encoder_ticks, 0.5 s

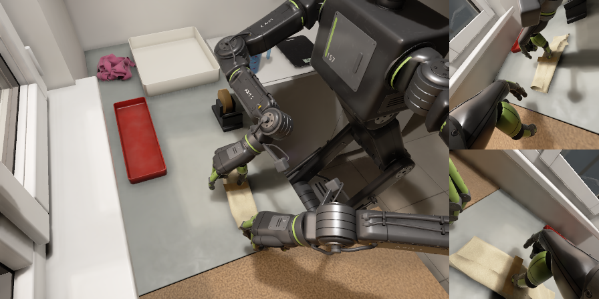R joints 71 -3 -90 90 28 -96 95, 469 116 42, 10 -1 -100, 99 -9 10, 42, tips 15 8 125, 15 85 125, 6 44 74, -10 40 66, -21 39 59. L joints 83 79 -96 111 96 -42 -20, 436 306 64, 0 -1 -100, -70 72 -1, 62, tips 15 -8 124, 24 -85 126, 6 -85 125, -10 -40 66, -21 -39 59. Torso joints 436. Base. Camera 638 548 743, -23 -60 -77, -94 35 1
2853,2016,1021,3074,2369,959,3133,42,15,8,125,15,85,125,6,44,74,-10,40,66,-21,39,59,2991,2946,953,3307,3140,1568,1824,62,15,-8,124,24,-85,126,6,-85,125,-10,-40,66,-21,-39,59,436,0,0,2048

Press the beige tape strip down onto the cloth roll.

2847,2013,1016,3034,2358,992,3118,42,15,8,125,15,85,125,6,43,73,-10,40,65,-21,39,59,2991,2947,953,3307,3140,1568,1823,62,15,-8,124,24,-85,126,6,-86,125,-10,-41,66,-21,-39,59,436,0,0,2048
